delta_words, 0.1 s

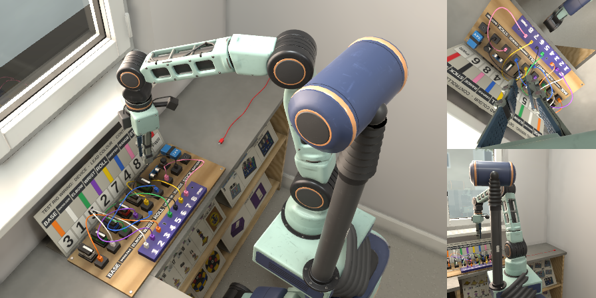R -207 953 844, -4 100 1, 50 3 -87, 20. Base. Camera 1187, 0 74 67, 100 0 0

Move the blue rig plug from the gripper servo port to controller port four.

R right 7 down 27 away 17 tipnear 2 ccw 18 tipright 1 B500500500
